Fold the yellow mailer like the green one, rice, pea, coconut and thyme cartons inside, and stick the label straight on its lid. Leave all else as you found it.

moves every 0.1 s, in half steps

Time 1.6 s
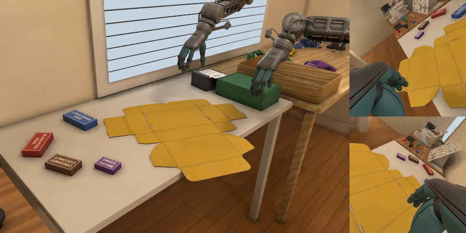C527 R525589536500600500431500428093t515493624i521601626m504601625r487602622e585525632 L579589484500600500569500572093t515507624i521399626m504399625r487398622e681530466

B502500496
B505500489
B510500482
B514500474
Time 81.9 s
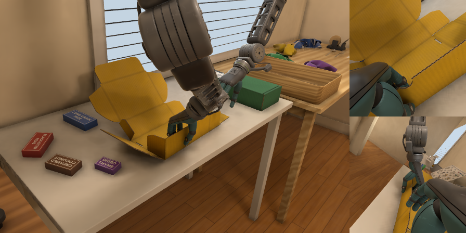C527 R554610491482596480433473430072t515503625i521590625m504591625r487591622e606497562 L514627453507600494575491435000t519457621i527445624m504444623r487444622e504524368

R539502488497494503500 L500514498485500484500t500475487i493515493m500504498
R541502488 L502516498485502484500t500475487i492512495r501505498
R544502487498496502500 L501518496485502484500
R541502488497496503500 L499520496485500484500t501475487i496514494
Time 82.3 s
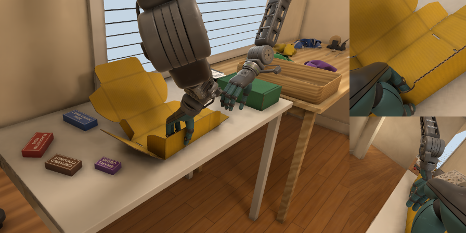C527 R563610488480596478436471429072t515503625i521590625m504591625r487591622e607496561 L514627453518597486573477436000t518457621i523444624m504444623r488445621e503525369

R533502491498496502500 L499520494486500489500
R518500494 L500518492491500494500
hold
hold
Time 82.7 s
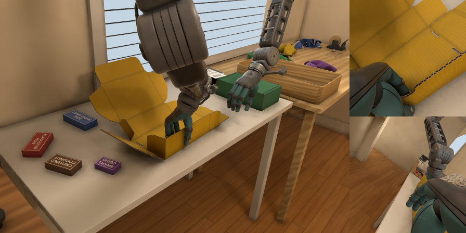C527 R567610487480595477438469428072t515503625i521590625m504591625r487591622e608496560 L514627454523595481572470437000t516458622i521446623m504445622r488446621e503526370

R500500500
R497516503
R493552515500498500500
R480566528502498498500
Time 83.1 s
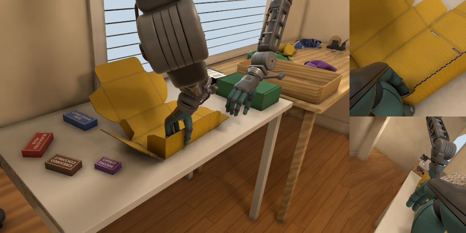C527 R566617489480595477438469427072t515503625i521590625m504591625r487591622e606499559 L514627454523595481572470437000t516458622i521446623m504445622r488446621e503526370

R462548543507498495500
R444524549513498488500
R428510542518500483500
R415510525522500482500
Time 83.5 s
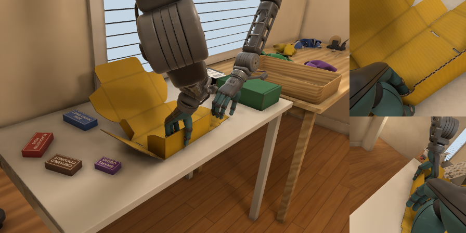C527 R554622498489598487437483425072t515503625i521590625m504591625r488591622e600503562 L514627454523595481572470438000t516458622i521446623m504445622r488446621e503526370

R411518503520500484500
R411522485515500487500
R417518468510500492500
R429510450505500495500
